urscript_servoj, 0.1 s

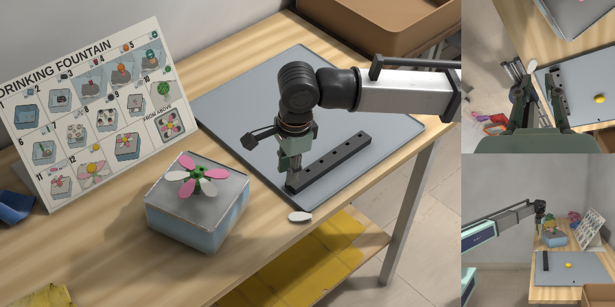R joints 36 97 155 155 0 -96 -19, 665 -456 148, 0 -1 -100, -30 -95 1, 25. Torso joints 596. Base. Camera 1320 125 1109, -45 -52 -72, -76 65 0
servoj([0.6361, 1.6880, 0.155, 0.155, -0.0036, -1.6812, -0.3299])
rq_move(189)
set_torso([0.596])
set_base([0.000, 0.000, 0.0000])

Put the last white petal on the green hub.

servoj([0.6208, 1.6645, 0.134, 0.134, 0.0046, -1.6656, 0.1224])
rq_move(197)
